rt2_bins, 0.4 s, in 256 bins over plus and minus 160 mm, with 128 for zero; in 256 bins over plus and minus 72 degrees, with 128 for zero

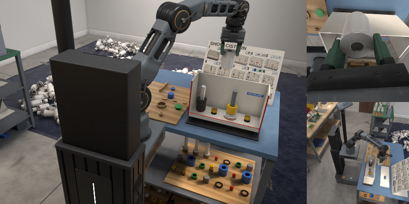R 483 -291 329, 0 0 -100, 20 -98 0, 56. Base. Camera -730 -365 701, 83 29 -48, 35 -94 3

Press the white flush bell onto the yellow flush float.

0 65 93 124 128 128 110 130 128 128 128
